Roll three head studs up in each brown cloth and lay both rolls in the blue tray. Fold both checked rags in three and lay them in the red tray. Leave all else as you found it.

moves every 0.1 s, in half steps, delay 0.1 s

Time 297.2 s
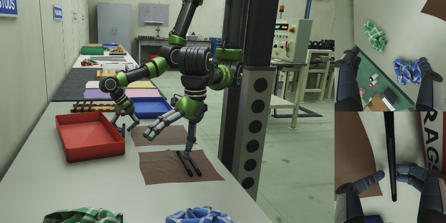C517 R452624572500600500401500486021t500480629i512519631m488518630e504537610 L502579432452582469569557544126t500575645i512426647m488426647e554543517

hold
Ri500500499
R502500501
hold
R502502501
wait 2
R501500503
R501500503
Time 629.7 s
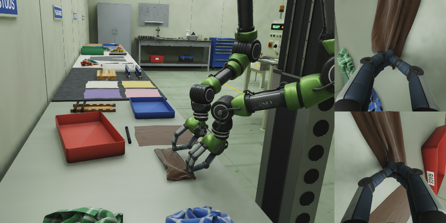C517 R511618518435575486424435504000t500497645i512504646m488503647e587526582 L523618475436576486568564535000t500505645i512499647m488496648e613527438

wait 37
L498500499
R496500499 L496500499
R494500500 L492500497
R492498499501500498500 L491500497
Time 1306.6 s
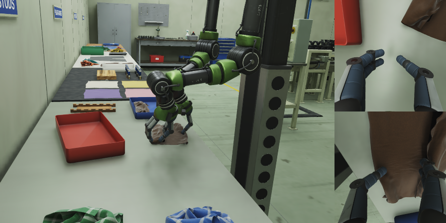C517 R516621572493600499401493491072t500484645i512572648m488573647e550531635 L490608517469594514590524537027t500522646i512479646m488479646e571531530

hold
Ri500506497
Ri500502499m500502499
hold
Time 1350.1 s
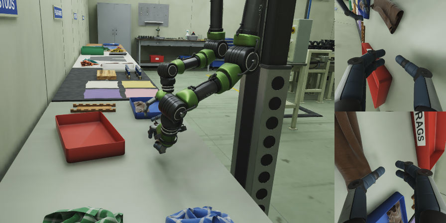C517 R481608585441579484420440494023t500479646i512520647m488519647e563530647 L490611515464551578530586458022t500520646i512481646m488481646e568530525

R512496489504500499500 L506512468511536504500
R512496489 L506506468513536504500
R512496489503500499500 L508500471513534504500
R512494489503502499500 L507492473515534505500
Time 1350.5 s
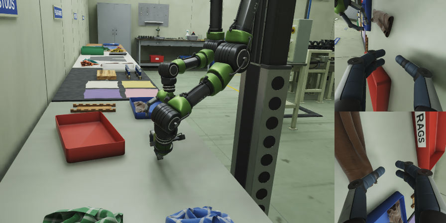C517 R482607584442580486420441492023t500479646i512520647m488519647e562531647 L491614510481544588518589459022t500520646i512481646m488481646e553526512

R513494487504500499500 L508486477516534503500
R510494489 L506482481516530503500
R507496492503500499500 L506482487512524502500
R506496496 L504486493508516503500
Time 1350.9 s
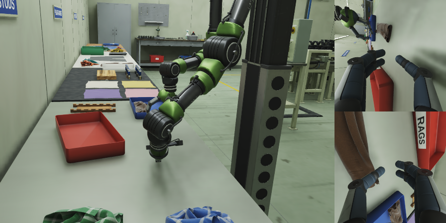C517 R484607582442581487420441491023t500479646i512520647m488519647e561531647 L492612506494537593510593464022t500520646i512481646m488481646e545521504

hold
L502494501
hold
hold
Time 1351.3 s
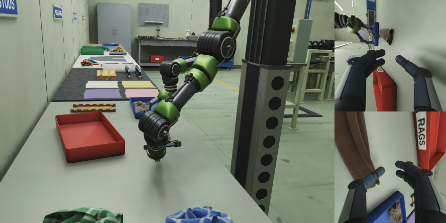C517 R484606581443581488419442491023t500479646i512520647m488519647e560531647 L492611505500533594507594467022t500520646i512481646m488481646e540517500

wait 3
L501498503
hold
L503496505
hold
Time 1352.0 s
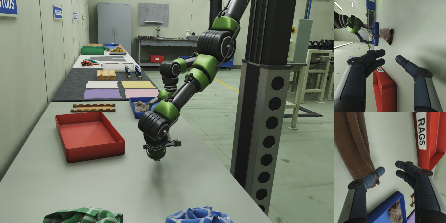C517 R484606581443581488419442491023t500479646i512520647m488519647e560531647 L492611505501534594507594466022t500520646i512481646m488481646e540517500

hold
hold
hold
R501500503500498500500 L500496506498494499500
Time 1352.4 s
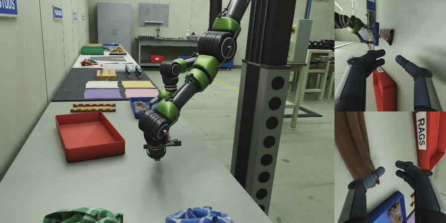C517 R484606581443581488419442491023t500479646i512520647m488519647e560531647 L492610506500534594507594466022t500520646i512481646m488481646e541518501

R503500503498494499500 L502492513495490496500
R506500506499492497500 L503484522489482494500
R510500508497488497500 L505478531484478492500
R511500510497486495500 L505476535482474490500
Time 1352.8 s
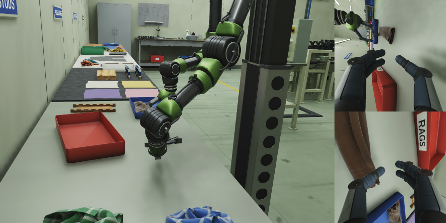C517 R485607581444581486419442489023t500479646i512520647m488519647e561531647 L492609507496537593511593464022t500520646i512481646m488481646e545521505

R511500510497484495500 L504476539482472490500
R510502508497484495500 L503478541482470490500
R510502508497484495500 L503478541482470490500
R510502508497484495500 L505480542482470490500
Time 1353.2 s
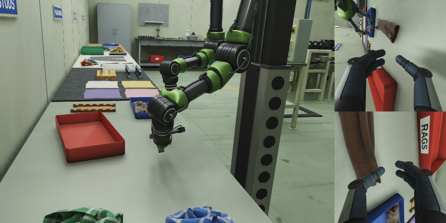C517 R486607582447583480419444483023t500479646i512520647m488519647e562530648 L492606513485547587522588457022t500520646i512481646m488481646e558528517

R510500508497484495500 L505482542482472490500
R510500508497486497500 L507486542482472490500
R510500508497486497500 L507488542482472490500
R512502508497484495500 L506492544482470490500
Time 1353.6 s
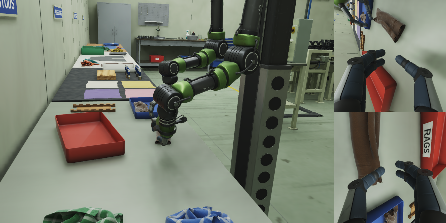C517 R488607583451584475419446477023t500479646i512520647m488519647e563530648 L492604519475556579534581453022t500520646i512481646m488481646e569531526

R512502508497484495500 L506494544485470489500
R512502508497484495500 L506496546487470487500
R510502508497484495500 L506498546490470486500
R510502508497484495500 L508500547492468485500
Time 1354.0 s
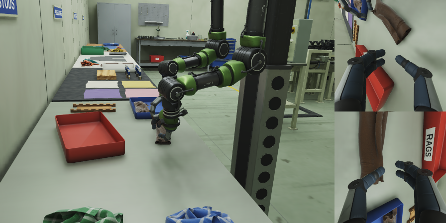C517 R489607584456584470420448471023t500479646i512520647m488519647e565530649 L493603526467565569547575452022t500520646i512481646m488481646e577531532

R510500508497486495500 L508500547492468485500
R510500508497486495500 L511500550492468485500
R510500508497486497500 L511500550492470485500
R510500508497484497500 L513502551492470485500
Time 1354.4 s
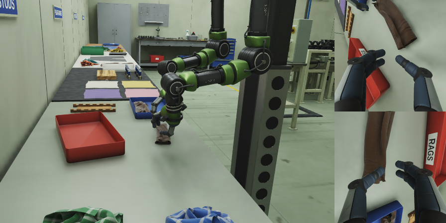C517 R491608585461585465421450465023t500479646i512520647m488519647e566530649 L494604534461571558562567459022t500520646i512481646m488481646e585531534

R510502508497484497500 L511504550492470485500
R510502508497484495500 L512506552492468485500
R510502508497484495500 L512506552492468485500
R510500508497484495500 L514508553493468483500
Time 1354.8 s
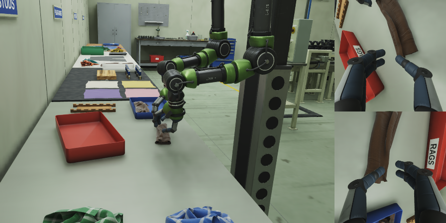C517 R492608586466585461423450460023t500479646i512520647m488519647e566530649 L495605541458576549572561467022t500520646i512481646m488481646e588531534

R510500508497484495500 L514510553493470483500
R510502508497486495500 L515512556493470483500
R510502508497486495500 L513514555492470485500
R509502505499488496500 L513512549492474487500
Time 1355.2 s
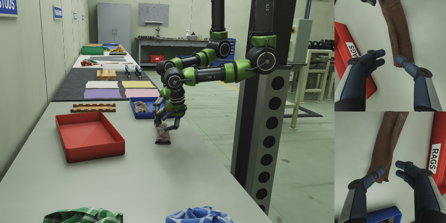C517 R494608587472586457425452454023t500479646i512520647m488519647e567530648 L497607549458582539582553477022t500520646i512481646m488481646e590530532

R507500504499490497500 L511510537495478490500
L509506524496486492500
hold
R504500501500498500500
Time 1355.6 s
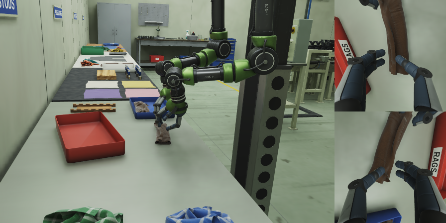C517 R495609588475586455427453451023t500479646i512520647m488519647e567530648 L498608554459586531587547485022t500520646i512481646m488481646e589531531

L501500503
hold
hold
R502504501 L500504500
R500508500 L500508500
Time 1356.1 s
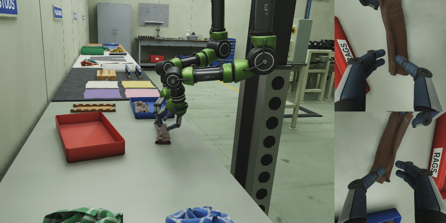C517 R495609588476586455427453450023t500479646i512520647m488519647e567530648 L498609555459586531587547486022t500520646i512481646m488481646e589531531

R500516500 L500516500
R498520499 L500520500
R498524499 L498524499
R498522499 L496522499502502501500
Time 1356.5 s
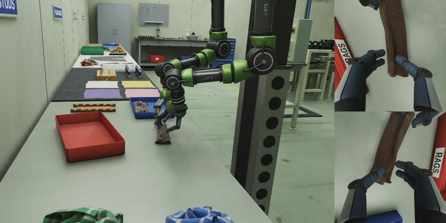C517 R494611588476586455427453450023t500479646i512520647m488519647e566530647 L498611555459586531587547486022t500520646i512481646m488481646e588531531

R498520499 L496518499
R498516499 L496514499
R496510499 L494508498499500502500
R494504498 L492504499
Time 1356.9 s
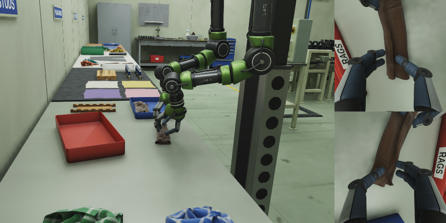C517 R494615587476586455427453450023t500479646i512520647m488519647e564530646 L497614554459585532587547485022t500520646i512481646m488481646e586531531

R492500499 L490500499
R488498498 L488500498
R485498499 L484500497
R482500498 L482498498
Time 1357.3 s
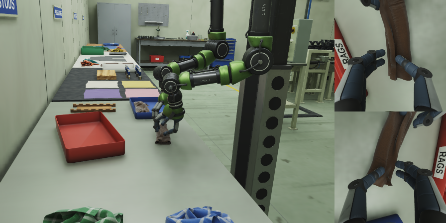C517 R492615587476586455427453450023t500479646i512520647m488519647e563530646 L495614554459585532587547485022t500520646i512481646m488481646e585531531

R480500498 L478498497
R478500497 L477498499
R478498497 L477498499
R477498499 L475498498
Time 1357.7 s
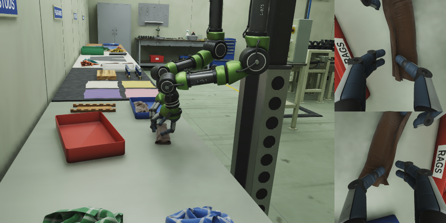C517 R488615587476586455427453450023t500479646i512520647m488519647e560531643 L491614554459585532587547485022t500520646i512481646m488481646e581531532

R477498499 L475498498
R475498498 L475500498
R476498496 L477500499
R478500497 L478500497
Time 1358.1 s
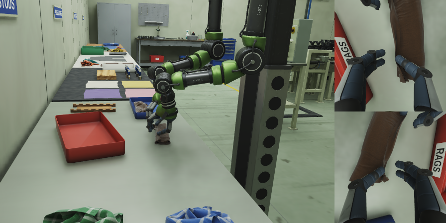C517 R485615587476586455427453450023t500479646i512520647m488519647e558531642 L488614553459585532587547485022t500520646i512481646m488481646e578531532

R480500498 L480500498
R480502498 L480500498
R482504498 L482504498
R482506498 L482506498
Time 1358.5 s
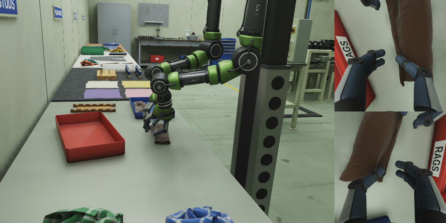C517 R481615586476586455427453450023t500479646i512520647m488519647e555531640 L484615553459585532587547485022t500520646i512481646m488481646e574531532

R484506499 L486508498
R488504498 L488506498
R494504500
L498502499
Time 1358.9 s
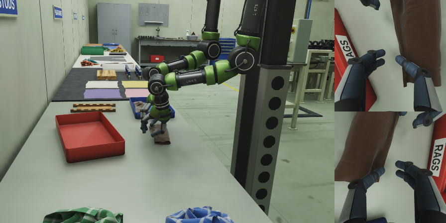C517 R479616586476586455427453450023t500479646i512520647m488519647e552531639 L482616553459585532587547485022t500520646i512481646m488481646e571531532

hold
hold
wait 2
R500490500t500503499i500498499m500499499 L502494501
R502482501t500509497i500493498m500494498 L502488501
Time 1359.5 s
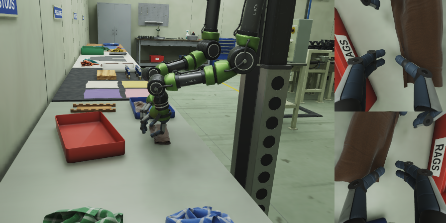C517 R478616586476586455427453450022t500480645i512519647m488519646e552531639 L481616553459585532587547485022t500520646i512481646m488481646e570531532

R502472501t500503499i500497499m500498500 L503480499
R504468501t500508497i500493498m500494498 L504474495
R503470499499506504500t500499501i500500501m500501501 L504474493
R506474496499512510500t500505499i500496499m500496499 L503474491
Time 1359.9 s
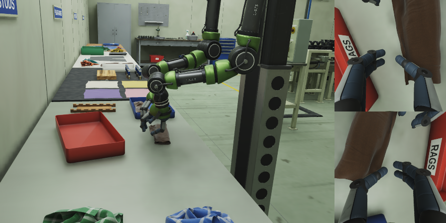C517 R478612586475586455427453451009t500487643i512513645m488514645e554531640 L482613552459585532587547485022t500520646i512481646m488481646e572531532

R508480488498522518500t500495502i500503501m500502501 L504478489501498498500
R512484483496528524500m500502501 L504480487501496498500
R516488478498532527500 L508482484501492496500
R518490472497532528500t500498501m500501501 L511484478501492496500
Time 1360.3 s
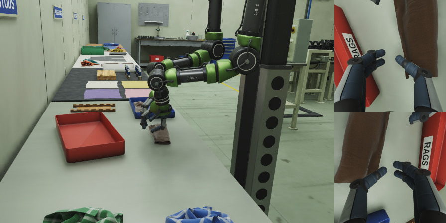C517 R479609584460582458427444461015t500483645i512516646m488516646e560531643 L482610550459586531588547487022t500520646i512481646m488481646e573531532

R519492468497534528500 L513486475501492496500
R519494468497534528500 L516488471501492498500
R520498465498534527500 L518488466501492498500
R521500461499534527500 L519488462501490498500
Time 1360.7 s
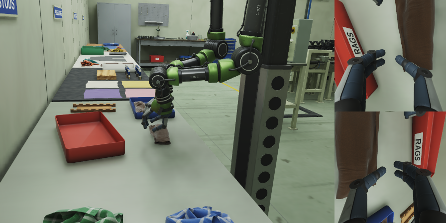C517 R481608579442574467430433474017t500482646i512516646m488516647e563530648 L484608546459586530589545491022t500520646i512481646m488481646e575531532

R523502457500536525500 L520488458501490496500
R525504456500536525500 L523490455501490496500
R525504456500536525500 L525490451501492496500
R524506459502536526500 L528492448501492496500
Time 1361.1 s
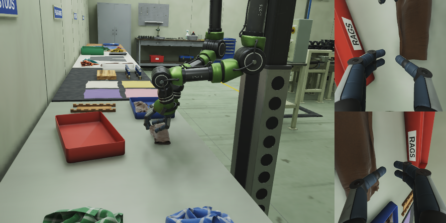C517 R484609573428566478435425485017t500482646i512516646m488516647e561530649 L487606540459587529590544496022t500520646i512481646m488481646e577531532

R521506469501532523500 L530492442501492496500
R518508478499528521500 L530494440501492498500
R514512490499520515500 L533494437501492498500
R510516495 L535496438501492498500
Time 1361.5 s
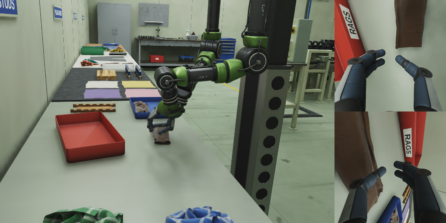C517 R486610569418557492444418495017t500482646i512516646m488516647e556531646 L491605531459587528591542500022t500520646i512481646m488481646e580531532

R506520500 L531496443499492497500
R506518502 L524498453499494497500
R502512501 L516498470499496497500
R501506503
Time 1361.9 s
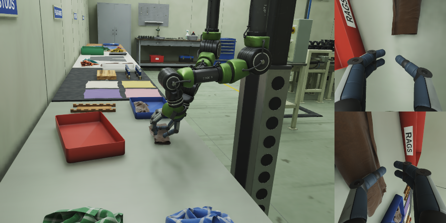C517 R487613568416555495445416497017t500482646i512516646m488516647e555531643 L495605522459588526591541503022t500520646i512481646m488481646e582531533

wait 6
R502498501
hold
hold
hold
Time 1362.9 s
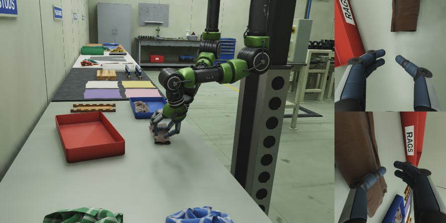C517 R487613569417555494445416497017t500482646i512516646m488516647e555531643 L496605521460588526591541504022t500520646i512481646m488481646e582531533

R504502501
hold
R502504501
R502506501
hold
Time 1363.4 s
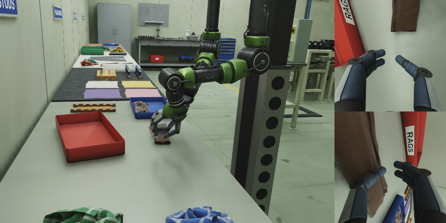C517 R487614569417555494445416497017t500482646i512516646m488516647e555531643 L496605521460588526591541504022t500520646i512481646m488481646e582531533

R501506503
R502506501
hold
hold
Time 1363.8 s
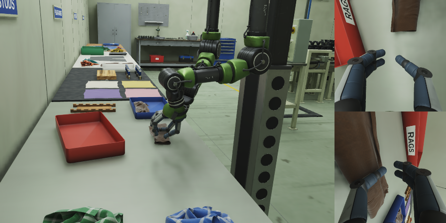C517 R488615568417555494445417497015t500484645i512516646m488516647e555531642 L496605521460588526591541504022t500520646i512481646m488481646e582531533

R501504503
hold
Rt500497501
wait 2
Rt500496500
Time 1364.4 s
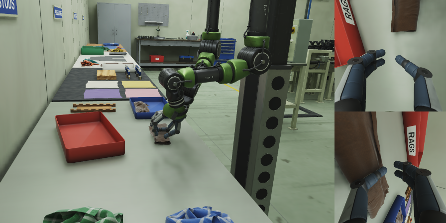C517 R488615568417555494445417497015t500484645i512516646m488516647e555531642 L496605521460588526591541504022t500520646i512481646m488481646e582531533

hold
hold
R505502504t500496501
R509504503 L502500501
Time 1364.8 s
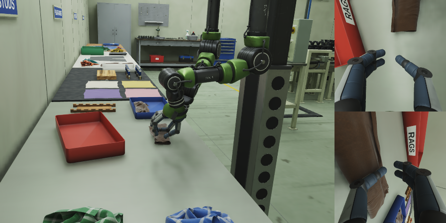C517 R488615568417556494445417497015t500484645i512516646m488516647e555531642 L496605521460588526591541504022t500520646i512481646m488481646e582531533

R514504502t500496501
R516502503t500496501
R516502503
R516504503t500495501
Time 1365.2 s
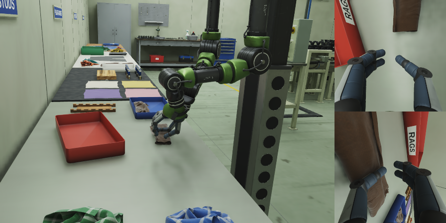C517 R489615568417556494445417497016t500483645i512516646m488516647e555531643 L496605521460588526591541504022t500520646i512481646m488481646e582531533

R516504503
R518504504
R518504504
R518504504
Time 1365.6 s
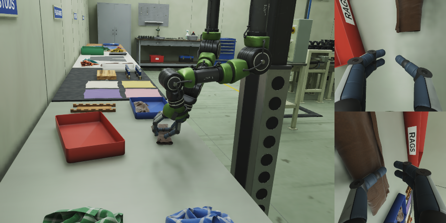C517 R492615569417555494445417497016t500483645i512516646m488516647e555531644 L496605521460588526591541504022t500520646i512481646m488481646e582531533

R515502505
R517504506
R517504506
R517504506t500495502
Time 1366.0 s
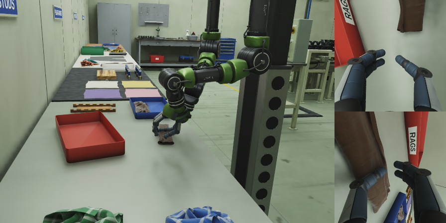C517 R494615569417555494445417497016t500483645i512516646m488516647e555531645 L496605521460588526591541504022t500520646i512481646m488481646e582531533

R517504506
R515504505
R513502504
Rt500494501
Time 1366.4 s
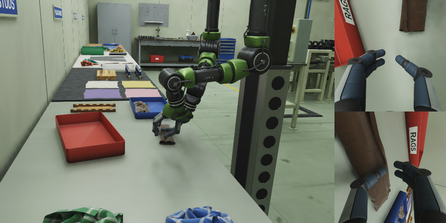C517 R496615569417555494445417497015t500484646i512516646m488516647e555531645 L496605521460588526591541504022t500520646i512481646m488481646e582531533

hold
Rt500494501
hold
R501504503
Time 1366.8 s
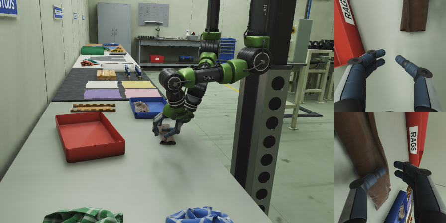C517 R496614569417555494445417497017t500482646i512516646m488516647e555531646 L496605521460588526591541504022t500520646i512481646m488481646e582531533

hold
R506504502
R509502503
R511502504
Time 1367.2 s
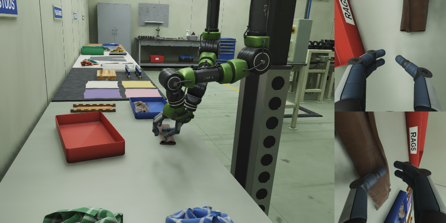C517 R497615569417555494445417497016t500483645i512516646m488516647e555531646 L496605521460588526591541504022t500520646i512481646m488481646e582531533

R513504504
R516504503
R516504503
R516502503
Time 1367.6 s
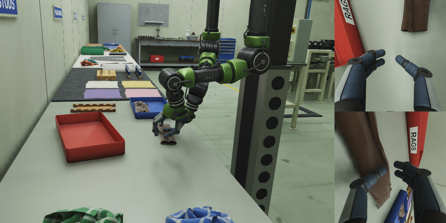C517 R498615569417555494445416497016t500483645i512516646m488516647e555531646 L496605521460588526591541504022t500520646i512481646m488481646e582531533

R516502503
R516504503
R516504503t500494501
R515504505
